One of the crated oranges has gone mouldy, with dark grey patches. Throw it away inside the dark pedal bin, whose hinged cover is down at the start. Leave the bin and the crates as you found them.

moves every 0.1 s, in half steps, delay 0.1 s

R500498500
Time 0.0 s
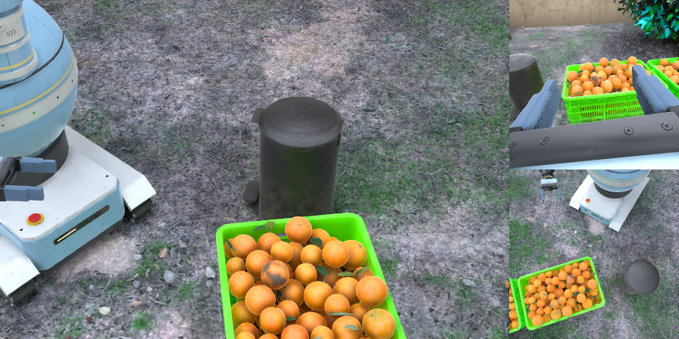C541 R393714492600507502503485401094e285611480

R502496500498498500500
R508496497494496503500
R517496493489492506500
R524494488483488509500
R534492484480484512500
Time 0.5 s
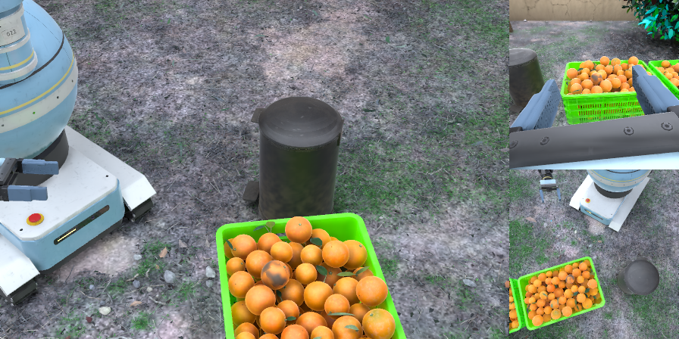C541 R397713490599511507509478403094e290607477

R539492481476482514500
R543492478472480515500
R543492478472478515500
R543492480472478515500
R543492480472480515500
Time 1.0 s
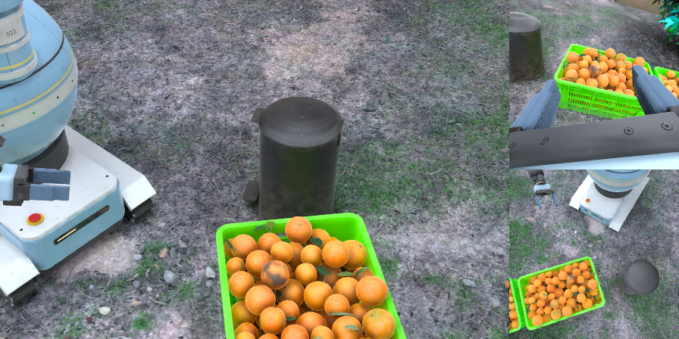C541 R408712485594528520531458415094e307594471

R543492480472480515500
R545492482472480513500
R550492483472478513500
R550492485472478513500
R552492487472478511500
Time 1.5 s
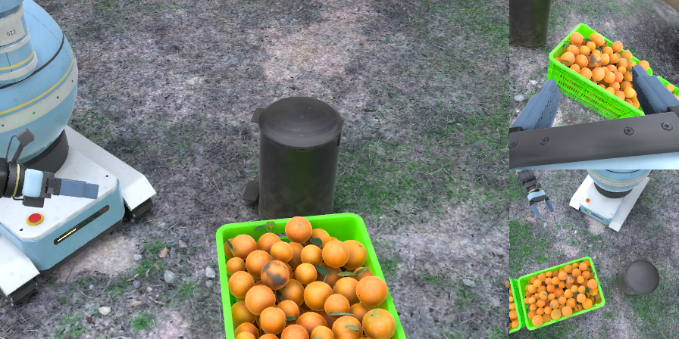C541 R421711480584546528552444436094e325582469

R550492487472478511500
R553492488472480511500
R553492488469480510497
R555494492469478510500
R558492496471478509500
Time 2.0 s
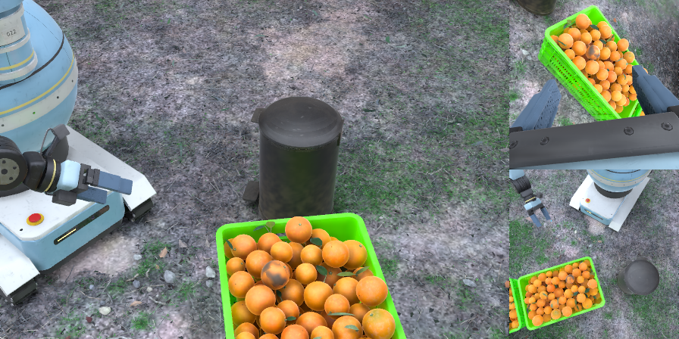C541 R435709477573562529568436466091e344574470

R560492497471478509500
R562494497471478509500
R565492500471478507500
R565494502471478507500
R566494504470478505500
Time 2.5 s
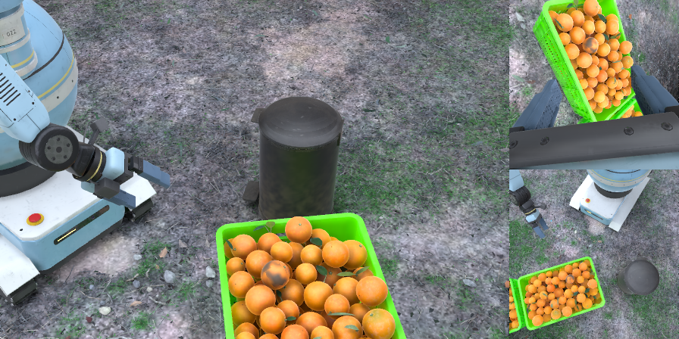C541 R453708476562574525577436498091e364567474

R569494510470476505500
R568494514470478505500
R572494517470478505500
R571494520470476503500
R572494526470476503500
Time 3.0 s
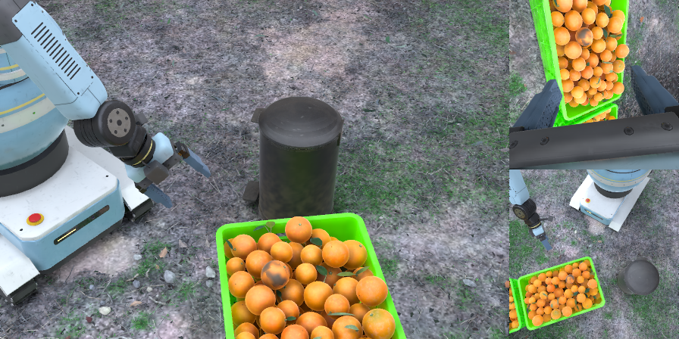C541 R472708480554583516576444532091e383564480

R570496530470478503500
R573498536470476503500
R572498540470476501500
R571498544472476501500
R568500549472476501500
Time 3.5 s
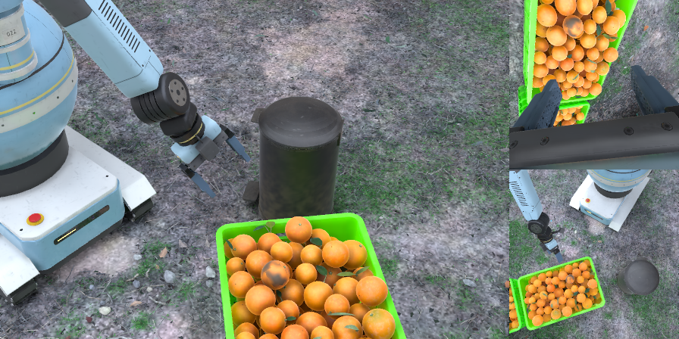C541 R491708490550587505567459562091e401564489

R569500555472476501497
R563500556472476501500
R560502560472474501500e563508544
R554504565472474501500
R551504568472476501500
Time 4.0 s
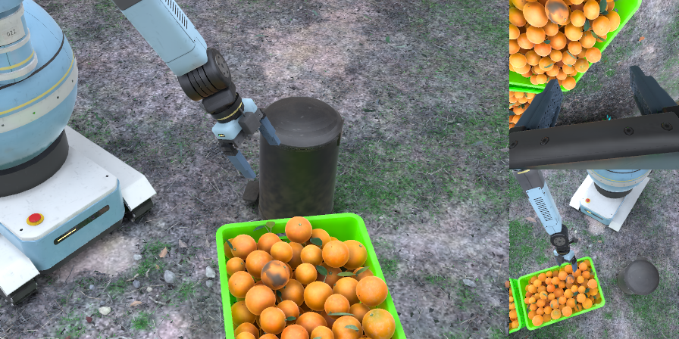C541 R508709505549587493549479585088e419565501

R547504571472476501500
R543506571472474501500
R538508574472474501500e557512557
R534510575472474501500e553512558
R530510578474474501500e554512563
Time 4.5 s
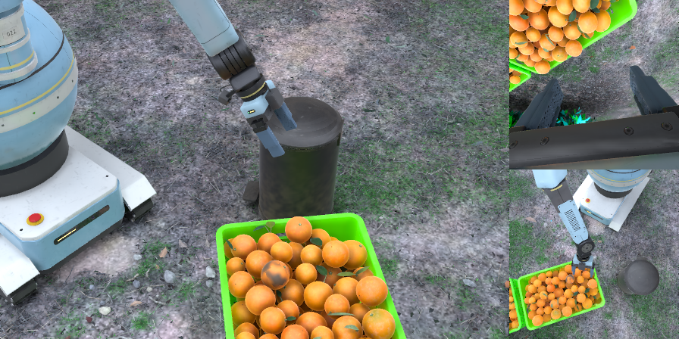C541 R520712525551584483527504596088e436567517

R527510581473474499497
R521510582473474499500
R517512584473474499500
R511514585474474501500
R507516586474472501500e543518571
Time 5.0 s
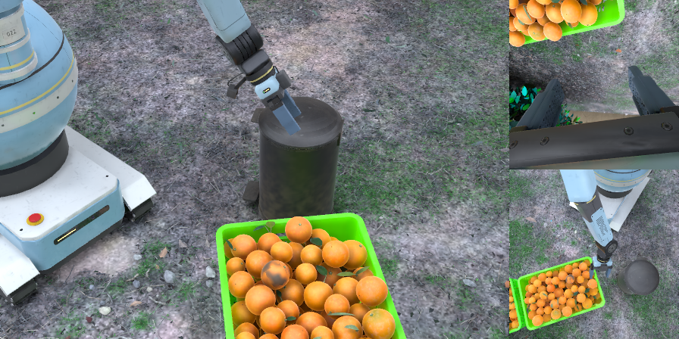C541 R525716547556579476503527596085e450570537

R501516587473472499500e539522568
R498518590475472498500e537524571
R492518591475472498500e536522575
R485520588475472498500e532526578
R479522589475472498500e530528578
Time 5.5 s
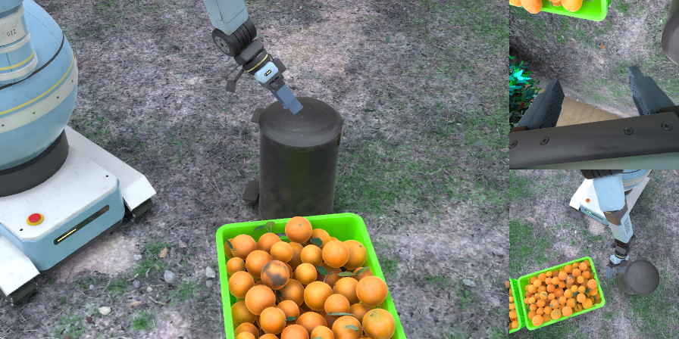C541 R524722571564572474479549584085e459576556

R477522587475472496500e526530579
R471524587477472496500e524532577
R465526588477470498497e520534578
R460526584477470498497e518534580
R454528581477470496500e515538581
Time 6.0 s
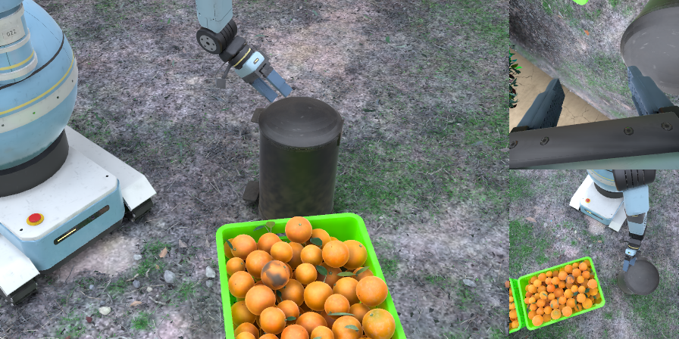C541 R516729594572565478460567563082e465584577

R449530578477470496500e513542581
R444532575477470496500e508544580
R442532573479470496500e506546580
R437532570479470496500e502548581
R436536564479472498500e500552577
